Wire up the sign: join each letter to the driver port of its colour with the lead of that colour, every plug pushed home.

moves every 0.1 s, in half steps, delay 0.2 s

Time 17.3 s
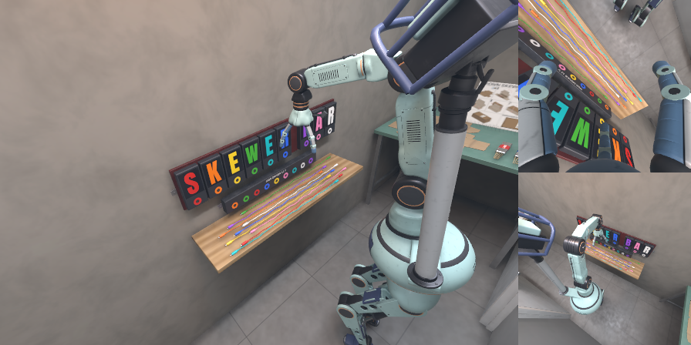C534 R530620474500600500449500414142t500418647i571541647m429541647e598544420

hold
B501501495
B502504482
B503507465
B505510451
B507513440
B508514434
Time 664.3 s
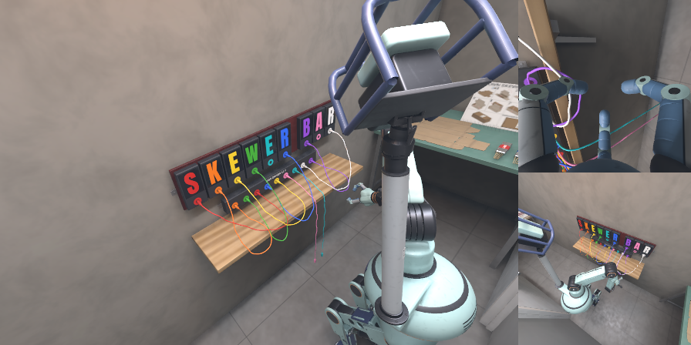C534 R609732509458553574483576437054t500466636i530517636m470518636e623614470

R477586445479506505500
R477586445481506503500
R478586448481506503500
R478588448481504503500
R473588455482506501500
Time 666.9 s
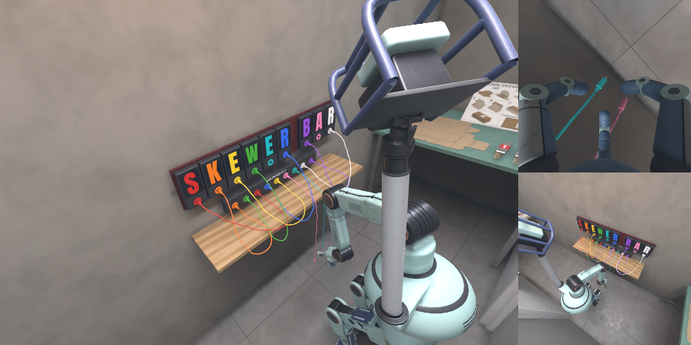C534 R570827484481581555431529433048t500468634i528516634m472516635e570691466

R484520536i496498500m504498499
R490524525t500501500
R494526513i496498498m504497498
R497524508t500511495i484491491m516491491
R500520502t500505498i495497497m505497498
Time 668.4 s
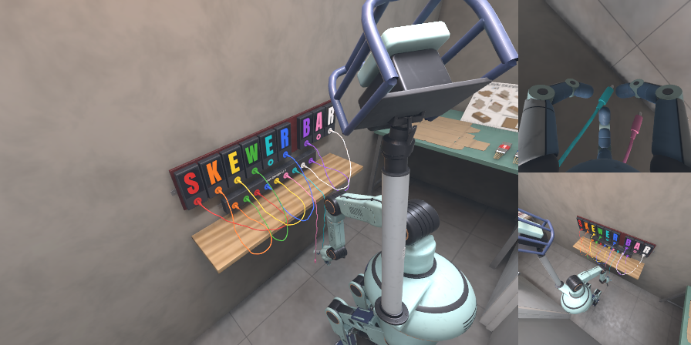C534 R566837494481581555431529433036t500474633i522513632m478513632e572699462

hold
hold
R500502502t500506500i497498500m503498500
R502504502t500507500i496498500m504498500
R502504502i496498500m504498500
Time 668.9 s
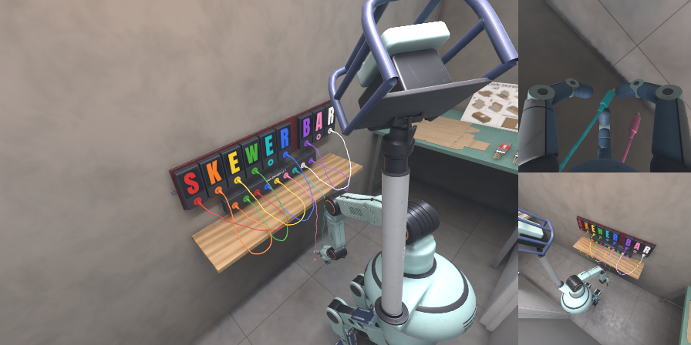C534 R566837494481581555431529433036t500474633i522513632m478513632e572699462

Rt500504500i496498500m504498500
Ri496498500m504498500
Rt500503500i496497500m504497500
Rt500504500i496497500m504497500
Rt500504500i496497500m504497500
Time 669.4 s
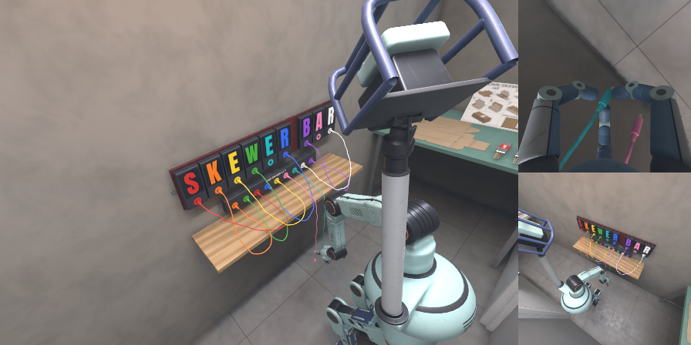C534 R566837494481581555431529433021t500482633i517510633m484510632e573699462

Rt500504500i496498500m504498500
R500498500t500504500i495498500m504498500
R500494500t500499500i495498500m500501500
R500492500t500503498i496498497m505497497
R500488498t500511492i488492489m514491488
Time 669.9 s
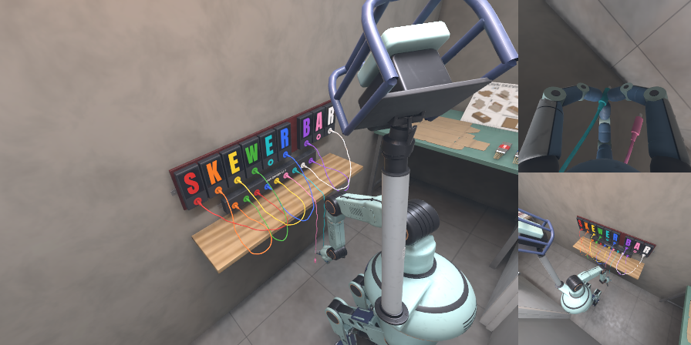C534 R566837494481581555431529433010t500487634i511507633m488507633e573699462

R500486498t500515489i484491485m518489484
Rt500513490i485491487m516490486
hold
R500498500t500512491m516489486
hold
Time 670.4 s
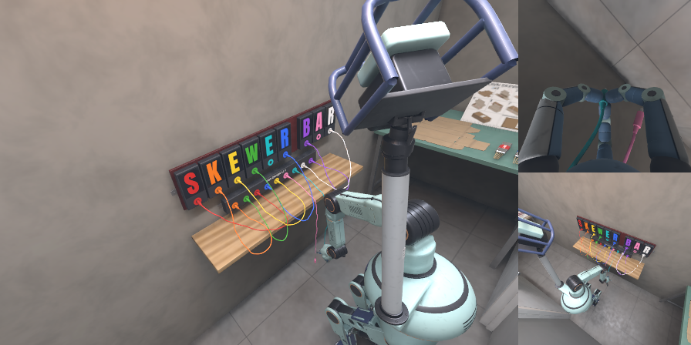C534 R566834494481581555431529433007t500489632i509505631m490507632e572696464

hold
hold
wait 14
Ri486492488m516488486
hold
hold
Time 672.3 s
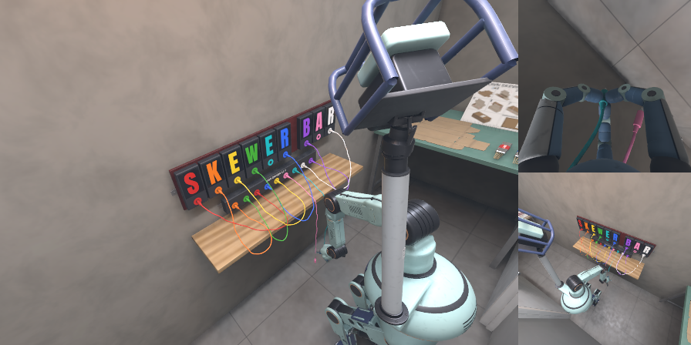C534 R566834494481581555431529433006t500489632i509505631m489506632e572696464

hold
hold
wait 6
Rm515487485
hold
hold
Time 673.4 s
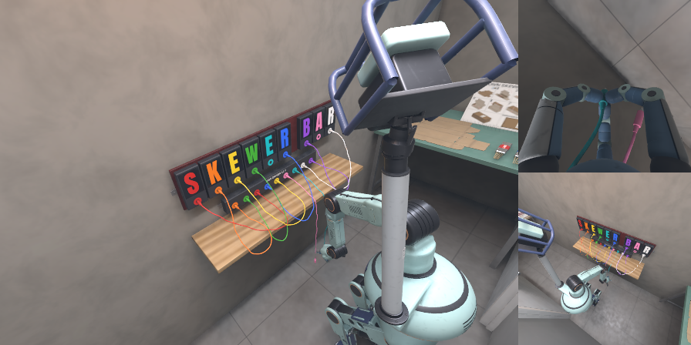C534 R566834494481581555431529433006t500489632i509505631m489506632e572696464

hold
hold
hold
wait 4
R500488498496504501500t500514490i486491488m517487484
R501472494491508503500t499514489i486490487m518487483
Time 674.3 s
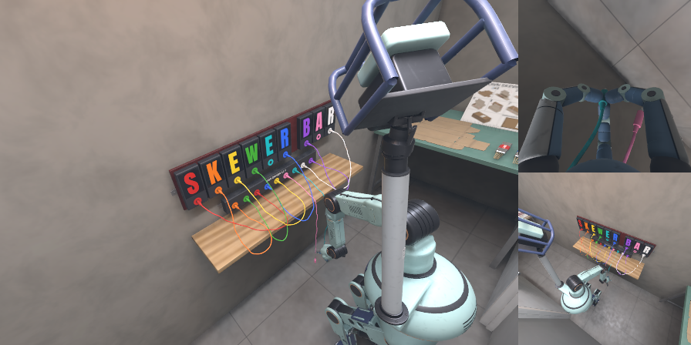C534 R566834494481581555431529433007t500488632i508505631m489506632e572696464

R500450490485516504500
R500428486481522507500t499515488i484490485m519486481
R501414482478526509500t499516487i483489484m520486480
R501412480478528509500t499518485i481488481m522484476
R501406480478530509500t499520483i479487478m524484473
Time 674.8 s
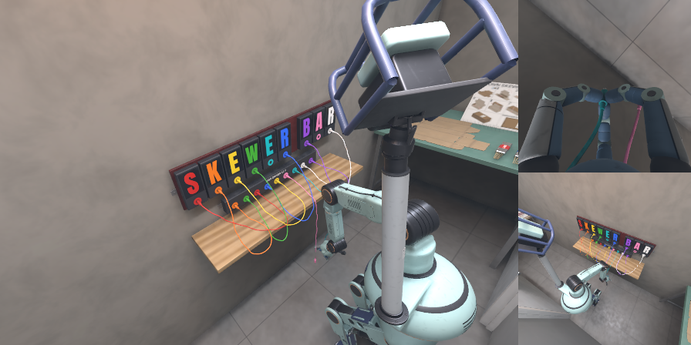C534 R566823492483586549423520439006t500488632i509505631m489506632e569683468

R501406480480530509500t499520483
R501402480482532509500t499520483
R501402480482532509500t499520483
R502398478484534510500
R502398478487534508500t500521483i476486475m526485474
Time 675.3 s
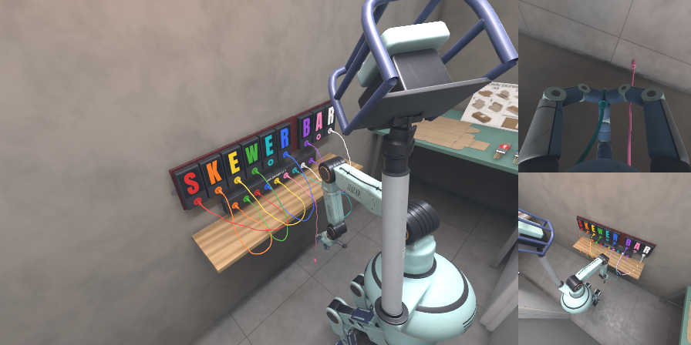C534 R567798486488592537408504461006t500489632i509505631m489506632e566654472

R502396478487534508500
R502398478488534510500
R502398478490536511500
R502396476490536509500
R500396476492534509500t500521482i475485473m527485472
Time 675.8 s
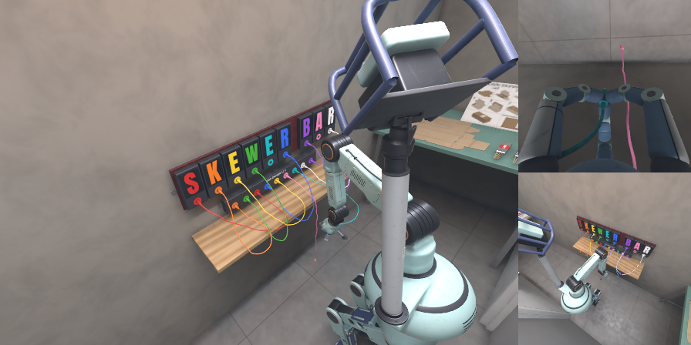C534 R567773480490595529401493489006t500489632i509505632m489506632e567623466

R500396478494534509500
R493396481496534510500
R484398485496532512500
R473400491496530512500
R464400496496530512500
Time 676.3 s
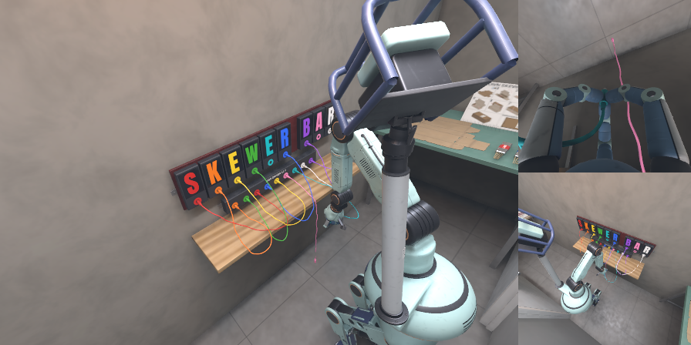C534 R567741474490596527405483526006t500489632i509505632m489506632e572594450

R460402495496532512500
R460402495498532514500
R460402495497530516500
R460402495495530515500
R458400495495532517500
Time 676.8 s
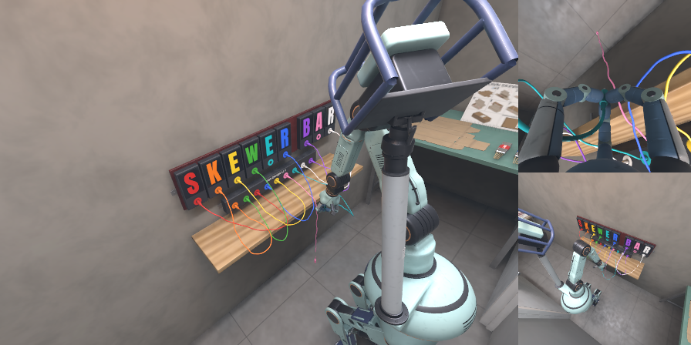C534 R558713472487595528420473553006t500489632i509505632m489506632e581573425

R460408497495530517500
R476444498496518512500
R490480500
Rt500520484i477486476m525485475
R500502500t500517487i480488481m522487480
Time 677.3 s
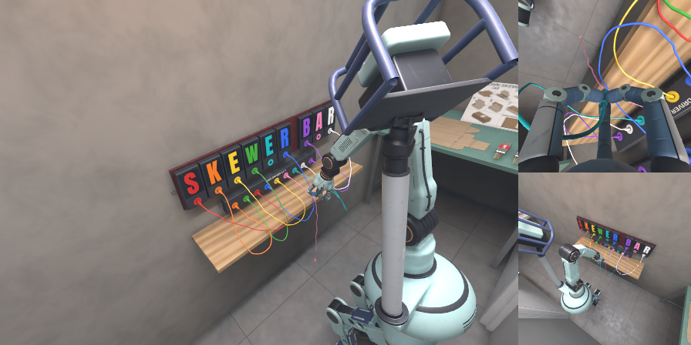C534 R548690471481594528439466572006t500489632i509505632m489506632e591564406

Rt500516488i481489483m521488482
hold
hold
hold
hold
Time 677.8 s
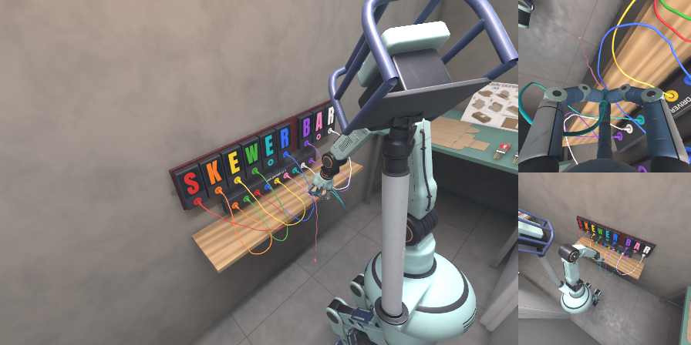C534 R548690471480594528440466572006t500489633i509505632m489507632e591564406

R484458499497514508500
R468416497493526517500
R462400496490530521500
R462406498490528521500t500517486i479487479m523486478
R463426502495526519500t500519484i477486476m525484475
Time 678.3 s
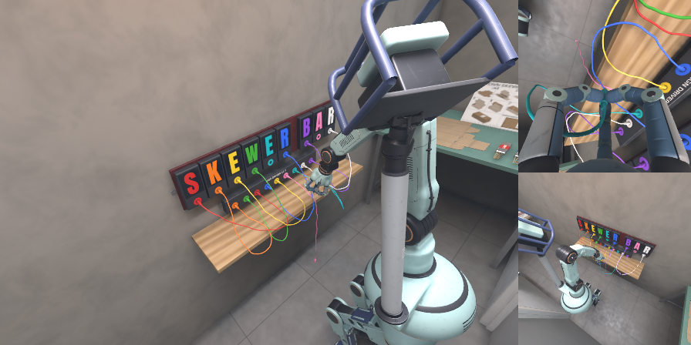C534 R544681471477593528450464579006t500489633i508506632m490507633e595562401

R466446507501524520500t500521482i475485473m526483472
R471470513510522524500
R475490518516520525500t500518485i479487478m523485477
R476502520518518525500t500517487i481488481m522486480
R476504522520518526500t500516488i482489483m521487481
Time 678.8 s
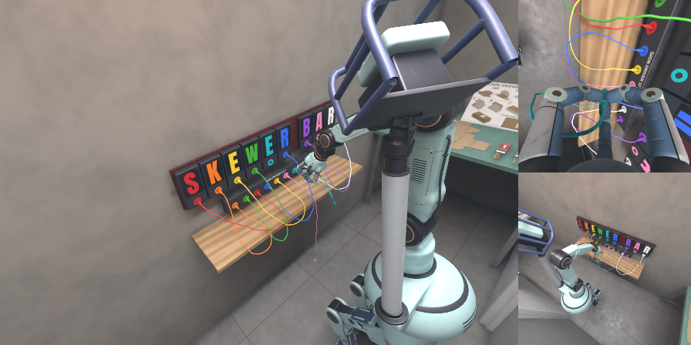C534 R535662472466588534478458588006t500489633i508505632m489507633e601561392

R476504524520518528500t500517487i481488481m522486480
R474504522518516527500t500519485i478487478m524485476
R474506522517516529500t500520483i477486475m526484473
R474506524517516529500t500521481i476486473m526483471
R471504526515514531500
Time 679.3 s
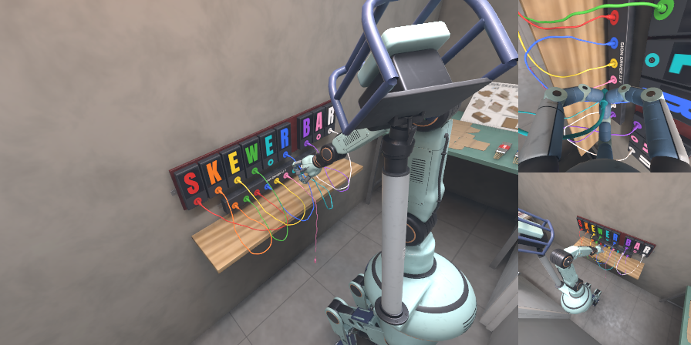C534 R528663479454570554506441581006t500489633i508505632m489507633e600561395

R471506526515514531500
R471506526515512533500
R473504526515510533500
R473504526515510533500
R471506526515510533500
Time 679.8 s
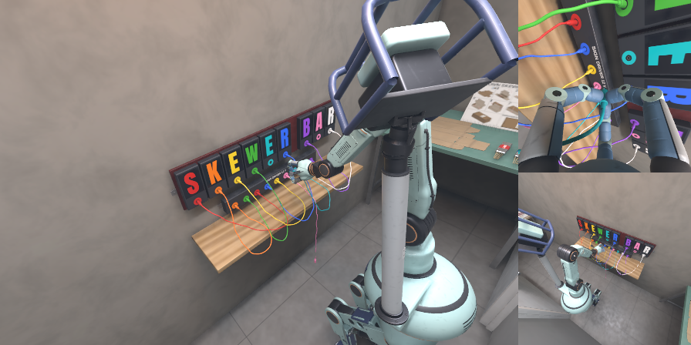C534 R520664485446549569531436570006t500489633i508505632m489507633e590564406

R471506526516508535500
R473506526517506533500
R473504526515506533500
R473504528513504531500
R473504530511502522500
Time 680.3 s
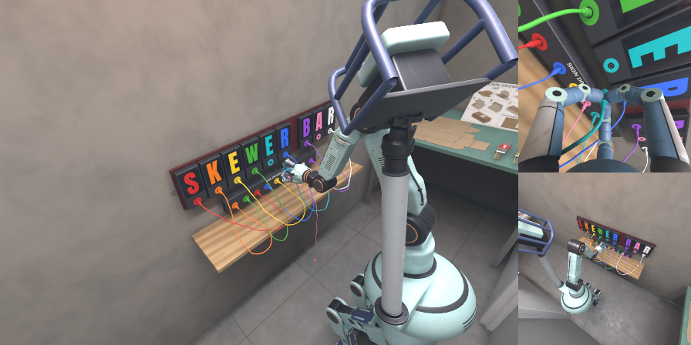C534 R512665494441518579559442557006t500489633i508505632m489507633e574573421

R472502532508500513500
R477502527505500507500t500518485i479487479m523485476
R485500520t500516488i482489483m520486481
R492498511
hold
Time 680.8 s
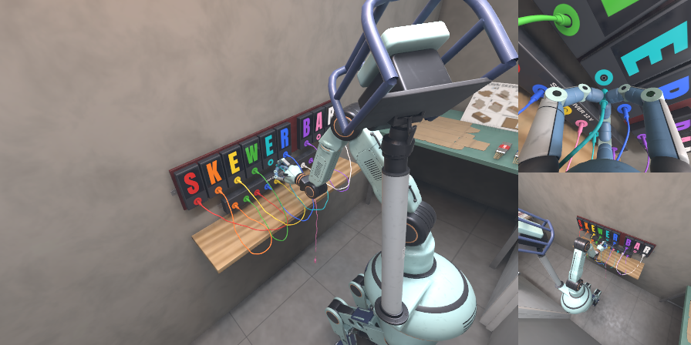C534 R505665502441501581570450551006t500489633i508505632m489507633e564582430

R500500500
hold
hold
R495500505496498499500t500517486i480488481m522485478
R490498512494496497500t500519485i479487479m523485476
R485498518493496495500t500519484i479487478m524484475
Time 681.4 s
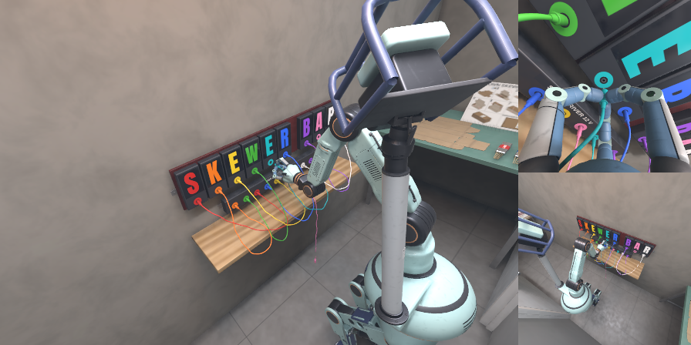C534 R504665503441501581569450552006t500489633i508505632m489507633e564583431

R480498521493494495500
R480498521495496495500i478487478
R485500520
R485500518
R482500521t500521482i476486474m526483471
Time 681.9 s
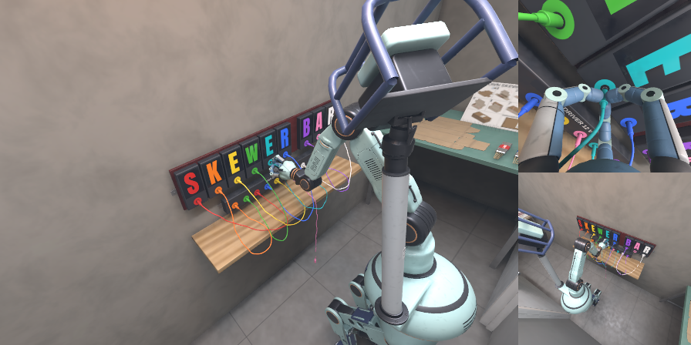C534 R499665508438507578566450557006t500489633i508505632m489507633e566582431

R482500521t500523479i474484470m528482467
R485502520t500525477i472483465m531482464
hold
R487500518
hold
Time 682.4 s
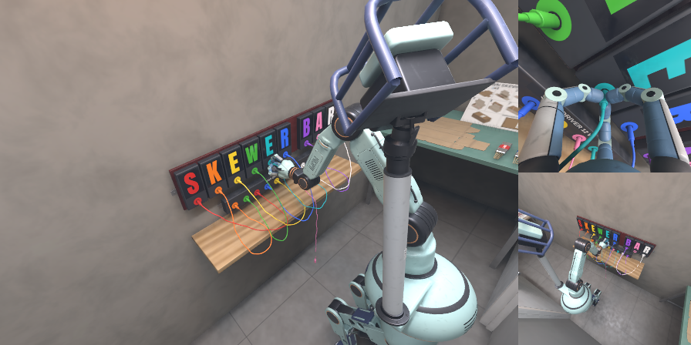C534 R498664509438508578565450557006t500489632i509506631m489507632e565583431

hold
R494500509
R500500500
R500500500
R500500500
hold
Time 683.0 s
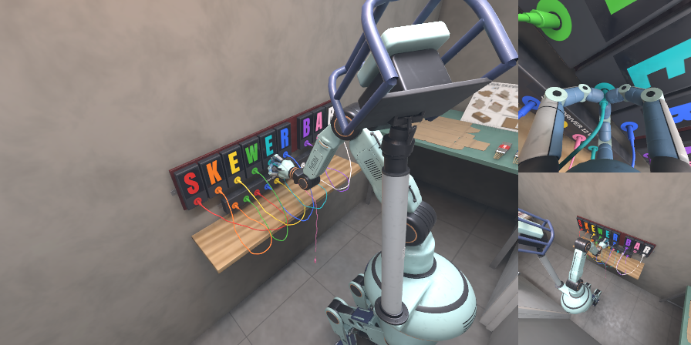C534 R498664509438508578565450557006t500489633i508506632m489507633e566582431

Rt500524478i473484467m530482466
Rt500518486i479487479m523486478
Rt500506496i492495494m509494494
Rt500499500i501500500m499500500
Rt500497500i503502500m498501500
Rt500495500i505503500m496502500
Rt500483500i516509499m486508499
Rt500477502i520511503m479512503
Rt500484503i516508504m485508503
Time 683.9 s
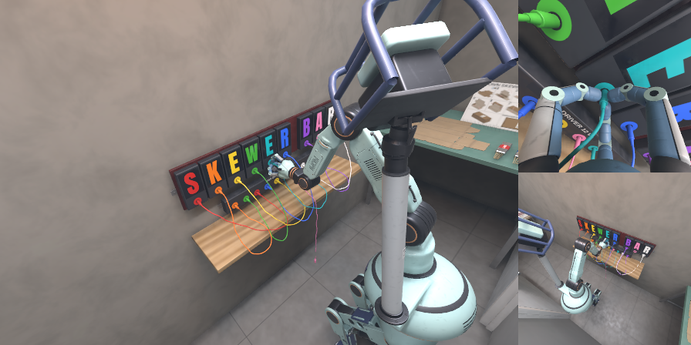C534 R498664509438508578566450557015t500484633i512508632m486509633e566582431

Rt500493502i508504503m493504502
hold
R502500498
R508500491
R515500482
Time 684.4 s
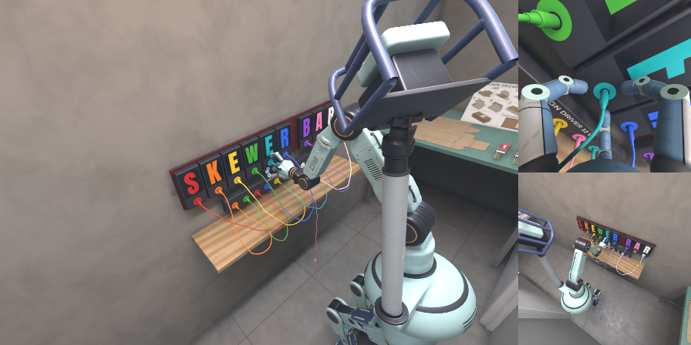C534 R498664509438508578565450557053t500465636i529517636m470518636e566582431

R526500466m500499500
R536502455498500500500
R540506452493500493500
R538510454488498488500
R534516457483498481500
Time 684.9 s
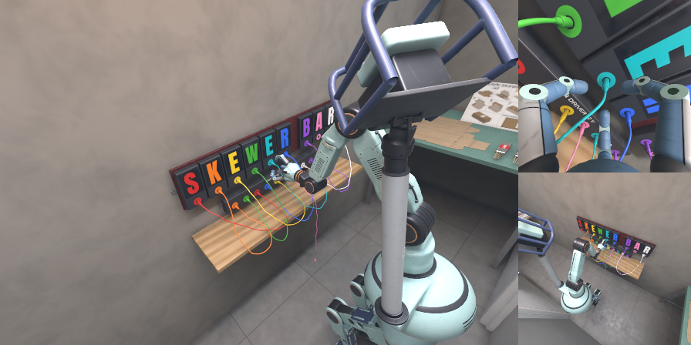C534 R505665501438509578565450557053t500465636i530517636m470517636e568579428

R531522463478498476500
R530524465474498473500
R533526463474498473500
R530526465474496473500
R530526465472496473500
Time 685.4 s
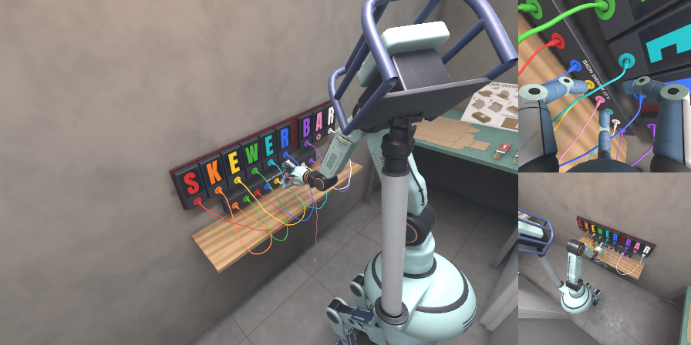C534 R514671490442536573554450568053t500465636i530517636m470517636e578571418

R532526465472496473500
R530526465474496475500
R530524466472496475500
R530526466472494475500
R530528466474494475500
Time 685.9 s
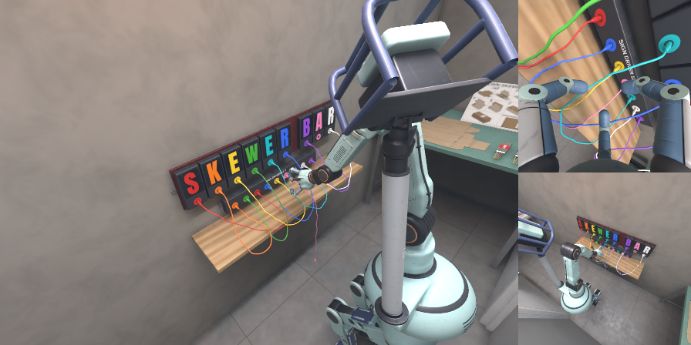C534 R523679479451566558539457581053t500465636i530517636m470517636e587565409

R532536469474494473500
R537550472478490474500
R543566475484486473500
R549578476488482474500
R550584478490480474500
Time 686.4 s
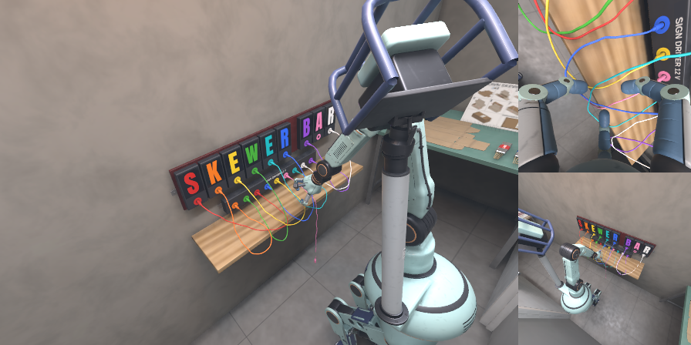C534 R533690470466586538524469592053t500465636i530517636m470517636e588565408

R553588476490480476500
R550582480489482478500
R533552487492488485500
hold
hold
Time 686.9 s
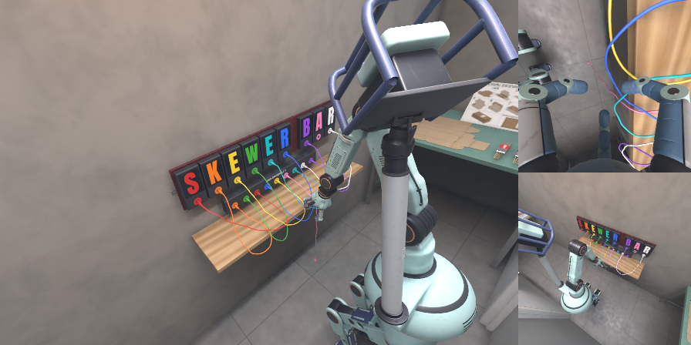C534 R546713463481595524501476597053t500465636i530517636m470517636e579571421

hold
hold
hold
R522538489493492491500
R544576481487482482500
R550590478485480479500
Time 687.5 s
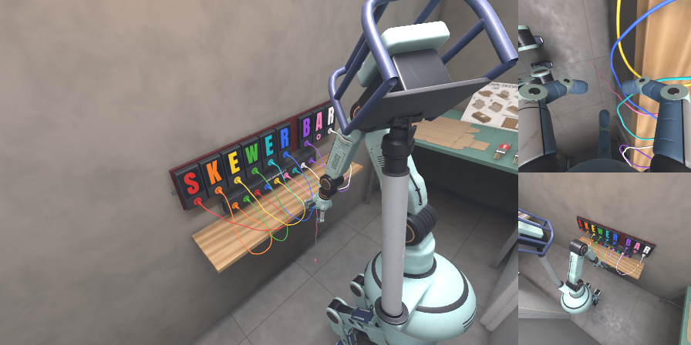C534 R547714463483596523499476597053t500465636i530517636m470517636e578572423

R552588478485480481500
R555588477485480481500
R553590476483480483500
R552590478482480485500
R552588478484480487500
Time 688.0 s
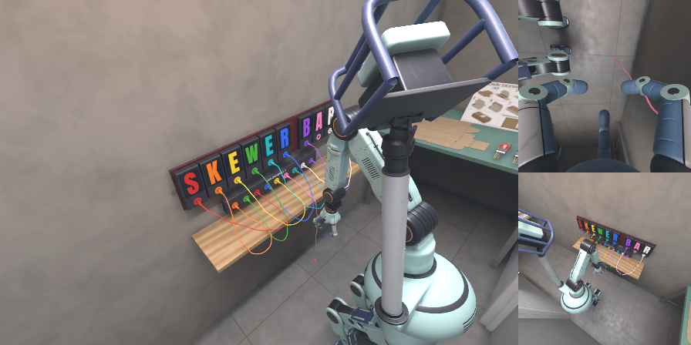C534 R562739456498600507477493597053t500465636i530517636m470517636e568588441

R546588481487482492500
R537590488490482496500
R517590505500484502500
R499594520509484508500
R485594528516486513500
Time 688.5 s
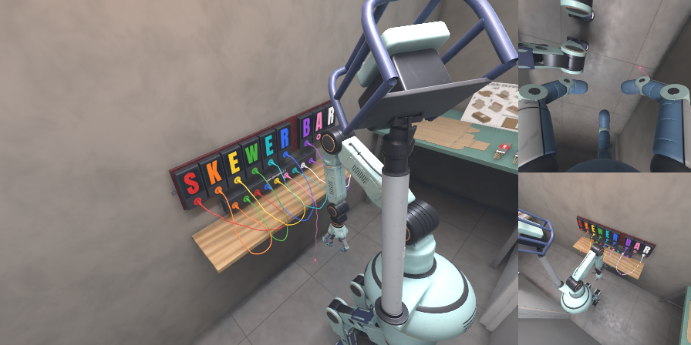C534 R574764451505600495460507591053t500465636i530517636m470517636e564612459

R480598533522486516500
R478598535523488518500
R476596535525488518500
R476594535527488519500
R478594535527490521500
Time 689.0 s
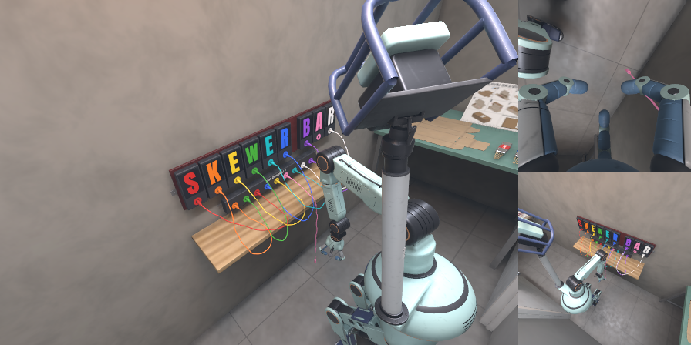C534 R569791460492599511449486585053t500465636i530517636m470517636e562641469

R478594535529490521500
R478592535531490521500
R481584531531492521500
R483574528527494521500
R487552520522496516500
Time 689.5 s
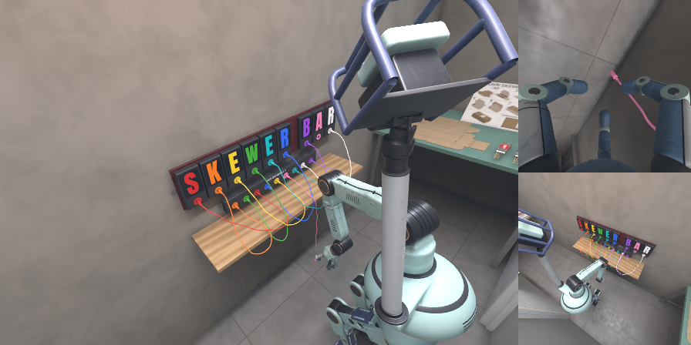C534 R563817470473590534446456572053t500465636i530517636m470517636e565673469

R492532513514498511500
R495514505507498505500
R498504502
hold
hold
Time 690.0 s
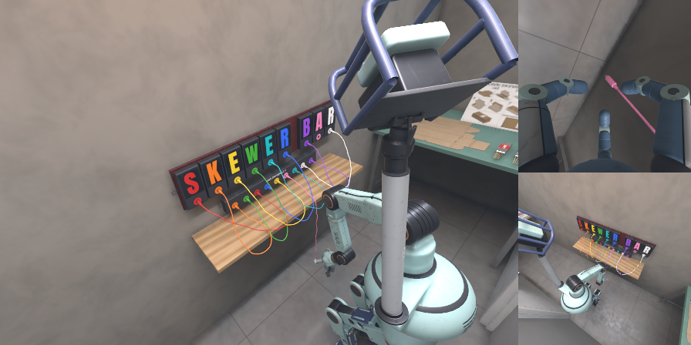C534 R560827473463581545449442563053t500465636i530517636m470517636e570692465

R493502507t500504498i496498497m505498497
R485506518t500505497
R475512528
R470516535i497498499m503498499
R472520532i496498500m504498500
R480522523t500501500
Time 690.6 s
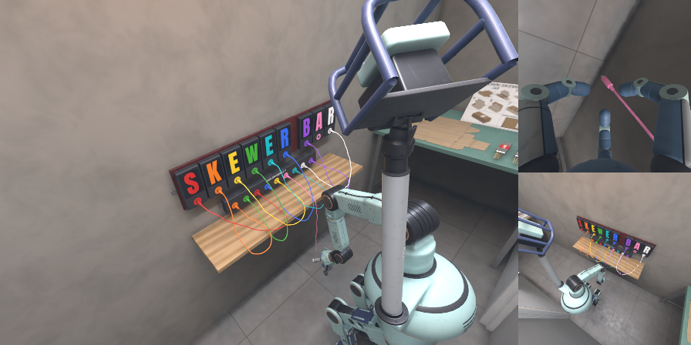C534 R557828477463581545449441563044t500470633i526515633m474515633e569692464

R487526514t500498501i499500500m501499500
R495526507t500508497i489494495m510494495
R498520502t500502499i499499499m501499499
R498512502t500509496i492495495m508495495
R500506500t500500501i505502502m496502502
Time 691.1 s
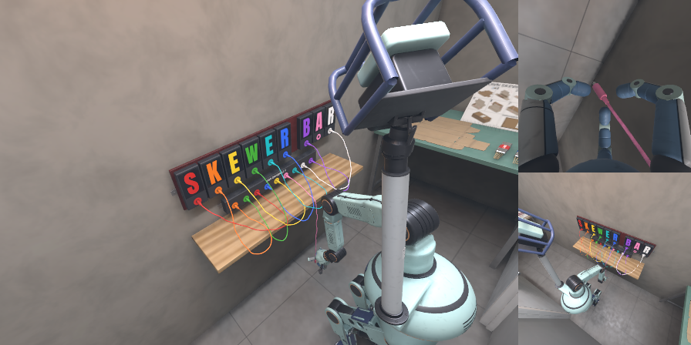C534 R552834483463581545449441563039t500470633i523513633m477513633e568697461

hold
hold
R500500500
Rt500506501i496498501m504498501
R500502500t500506500
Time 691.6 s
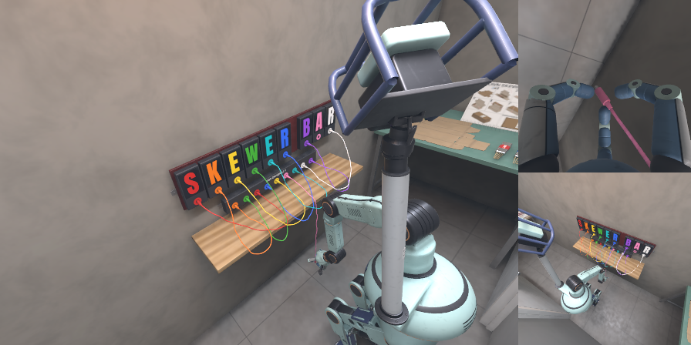C534 R552837483463581545449441563033t500475632i522512632m479512632e569699461

Rt500506500
Rt500504500i495498500m505497500
Rt500503500i495497500m505497500
Rt500503500i495497500m505497500
Rt500504500i495497500m505497500
